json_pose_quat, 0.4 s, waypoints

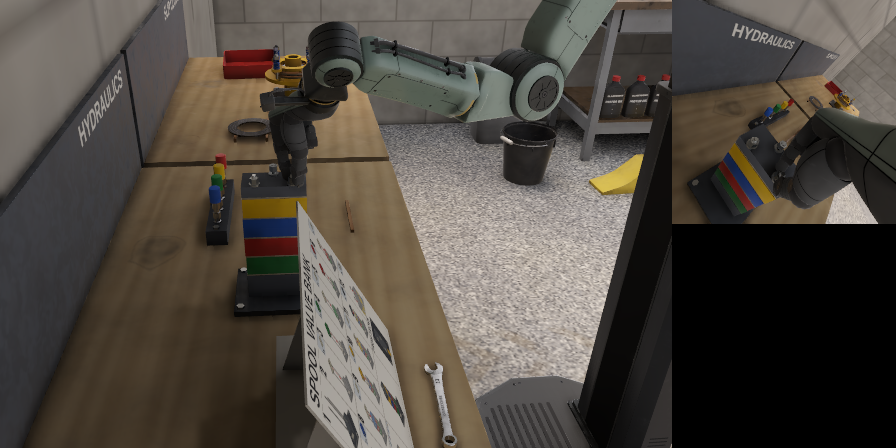R 661 70 258, 1 -1 -100, 34 -94 1, 1, tips 14 41 149, 22 69 151, 8 54 76, -13 52 67. Base. Camera 676 1061 733, -8 -86 -50, -100 9 1
{"arm": {"position": [0.661, 0.070, 0.258], "rotation": [0.003, 0.985, 0.175, 0.005], "gripper": 0.001, "thumb": [0.014, 0.041, 0.149], "index": [0.022, 0.069, 0.151], "middle": [0.008, 0.054, 0.076], "ring": [-0.013, 0.052, 0.067]}, "base": [0.000, 0.000, 0.000]}

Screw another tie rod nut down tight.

{"arm": {"position": [0.661, 0.070, 0.257], "rotation": [0.001, 0.986, 0.168, 0.000], "gripper": 0.010, "thumb": [0.018, 0.034, 0.149], "index": [0.021, 0.076, 0.150], "middle": [0.008, 0.054, 0.078], "ring": [-0.013, 0.050, 0.071]}, "base": [0.000, 0.000, 0.001]}
